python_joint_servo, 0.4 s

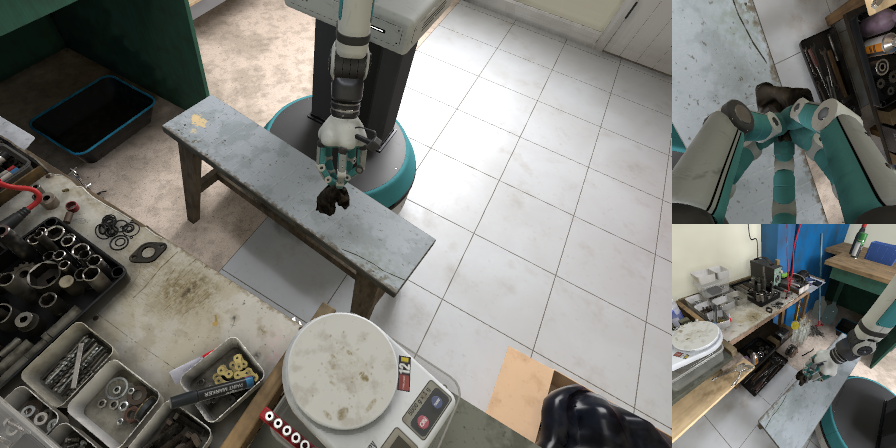R joints -31 35 141 1 -22 107, 413 215 585, 37 22 -90, 25 -96 -13, 3, tips 0 -7 142, 9 -5 144, 7 8 144, -6 9 144, -9 -5 144. Torso joints 481. Camera 924 451 1259, -51 -22 -83, -52 85 9
arm.servo_j([-0.549, 0.618, 2.455, 0.013, -0.382, 1.875])
arm.gripper.move(0.003)
arm.move_thumb(0.000, -0.007, 0.142)
arm.move_index(0.009, -0.005, 0.144)
arm.move_middle(0.007, 0.008, 0.144)
arm.move_ring(-0.006, 0.009, 0.144)
arm.move_little(-0.009, -0.005, 0.144)
torso.move(0.481)

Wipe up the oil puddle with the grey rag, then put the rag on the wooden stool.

arm.servo_j([-0.580, 0.927, 2.428, -0.003, -0.654, 1.890])
arm.gripper.move(0.022)
arm.move_thumb(0.000, 0.012, 0.127)
arm.move_index(-0.021, 0.007, 0.116)
arm.move_middle(-0.014, -0.019, 0.115)
arm.move_ring(0.013, -0.019, 0.116)
arm.move_little(0.022, 0.008, 0.115)
